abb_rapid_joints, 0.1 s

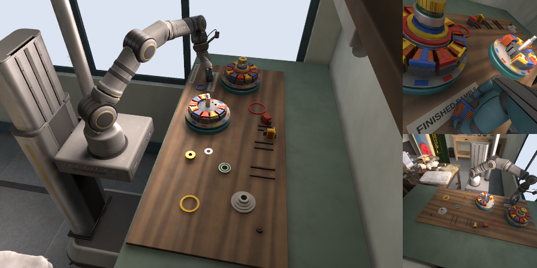R joints -51 43 16 62 -32 88 143, 373 406 45, 7 30 -95, 32 -91 -26, 17, tips 13 18 104, 13 59 105, 6 36 60. Torso joints 446. Base. Camera 545 -699 765, -13 71 -69, 98 18 0
MoveAbsJ [-51.2,42.6,15.8,61.9,-31.8,87.7,143.2], vmax, fine, tool0;
g_MoveTo 17.3;
Set_thumb [12.9,17.7,104.2];
Set_index [13.1,58.9,104.8];
Set_middle [5.6,36.4,59.8];
Set_torso [446.1];
Set_base [0.0,0.0,0.0];

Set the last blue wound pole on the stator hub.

MoveAbsJ [-51.2,42.7,15.8,61.7,-31.9,88.0,143.1], vmax, fine, tool0;
g_MoveTo 2.3;
Set_thumb [14.1,33.9,100.2];
Set_index [15.1,43.9,100.8];
Set_middle [5.6,36.4,56.7];
Set_base [0.0,-0.1,0.0];
